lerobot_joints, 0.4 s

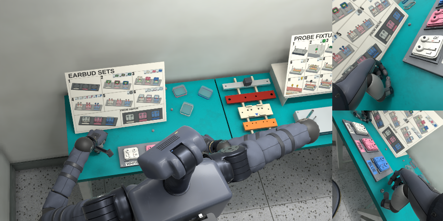R joints 38 84 -96 139 -6 -44 80, 295 -266 25, 0 0 -100, 95 30 0, 13, tips 18 27 106, 17 66 108, 7 43 74, -10 40 66, -22 39 60. L joints 22 35 -44 103 40 -58 1, 491 118 -4, 0 0 -100, -74 67 0, 5, tips 18 -32 106, 18 -62 107, 6 -43 71, -9 -40 63, -21 -39 58. Torso joints 733. Base. Camera -299 273 1659, 44 -26 -86, -39 -92 7
{"right_j1.pos": 37.7, "right_j2.pos": 84.3, "right_j3.pos": -96.4, "right_j4.pos": 138.6, "right_j5.pos": -6.2, "right_j6.pos": -43.9, "right_j7.pos": 80.1, "right_grip.pos": 13, "right_thumb_x.pos": 17.6, "right_thumb_y.pos": 27.0, "right_thumb_z.pos": 106.4, "right_index_x.pos": 17.3, "right_index_y.pos": 66.4, "right_index_z.pos": 108.0, "right_middle_x.pos": 6.7, "right_middle_y.pos": 43.1, "right_middle_z.pos": 73.7, "right_ring_x.pos": -9.9, "right_ring_y.pos": 40.0, "right_ring_z.pos": 65.8, "right_little_x.pos": -21.6, "right_little_y.pos": 38.6, "right_little_z.pos": 59.7, "left_j1.pos": 22.2, "left_j2.pos": 34.9, "left_j3.pos": -43.6, "left_j4.pos": 103.1, "left_j5.pos": 40.0, "left_j6.pos": -57.8, "left_j7.pos": 0.9, "left_grip.pos": 5, "left_thumb_x.pos": 17.7, "left_thumb_y.pos": -32.3, "left_thumb_z.pos": 105.6, "left_index_x.pos": 18.0, "left_index_y.pos": -62.1, "left_index_z.pos": 106.9, "left_middle_x.pos": 6.4, "left_middle_y.pos": -43.0, "left_middle_z.pos": 71.3, "left_ring_x.pos": -9.5, "left_ring_y.pos": -40.0, "left_ring_z.pos": 63.5, "left_little_x.pos": -21.1, "left_little_y.pos": -39.2, "left_little_z.pos": 57.5, "t1.pos": 732.8, "forward.pos": 0.0, "left.pos": 0.0, "turn_left.pos": 0.0}

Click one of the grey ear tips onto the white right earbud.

{"right_j1.pos": 37.7, "right_j2.pos": 84.3, "right_j3.pos": -96.4, "right_j4.pos": 138.6, "right_j5.pos": -6.2, "right_j6.pos": -43.9, "right_j7.pos": 80.1, "right_grip.pos": 13, "right_thumb_x.pos": 17.6, "right_thumb_y.pos": 27.1, "right_thumb_z.pos": 106.4, "right_index_x.pos": 17.2, "right_index_y.pos": 66.4, "right_index_z.pos": 107.9, "right_middle_x.pos": 6.7, "right_middle_y.pos": 43.3, "right_middle_z.pos": 73.4, "right_ring_x.pos": -10.0, "right_ring_y.pos": 40.1, "right_ring_z.pos": 65.9, "right_little_x.pos": -21.4, "right_little_y.pos": 38.6, "right_little_z.pos": 59.7, "left_j1.pos": 22.3, "left_j2.pos": 34.9, "left_j3.pos": -43.6, "left_j4.pos": 103.1, "left_j5.pos": 40.0, "left_j6.pos": -57.8, "left_j7.pos": 0.9, "left_grip.pos": 0, "left_thumb_x.pos": 17.7, "left_thumb_y.pos": -36.9, "left_thumb_z.pos": 106.5, "left_index_x.pos": 19.0, "left_index_y.pos": -56.8, "left_index_z.pos": 107.6, "left_middle_x.pos": 6.4, "left_middle_y.pos": -43.2, "left_middle_z.pos": 74.0, "left_ring_x.pos": -9.5, "left_ring_y.pos": -40.4, "left_ring_z.pos": 66.0, "left_little_x.pos": -21.1, "left_little_y.pos": -39.3, "left_little_z.pos": 60.0, "t1.pos": 732.7, "forward.pos": 0.0, "left.pos": 0.0, "turn_left.pos": 0.0}
